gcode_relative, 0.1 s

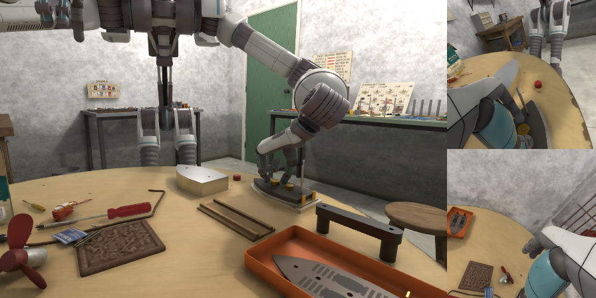R 613 -212 422, 0 0 -100, 100 0 0, 119, tips 21 -14 152, 30 130 154, 6 130 155. L 580 271 53, -21 15 -97, 58 82 0, 14, tips 24 -34 153, 23 -82 154, 9 -54 84. Base. Camera 1236 -54 291, -95 25 -21, 25 97 0

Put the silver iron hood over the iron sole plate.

T2 G91 G1 X0.2 Y0.6 Z3.2 A0.0 B0.0 C2.5 S16.8
T2 M100 (thumb) -1.1 3.5 0.0
T2 M100 (index) -0.6 -3.1 0.0
T2 M100 (middle) 0.0 -1.0 1.0
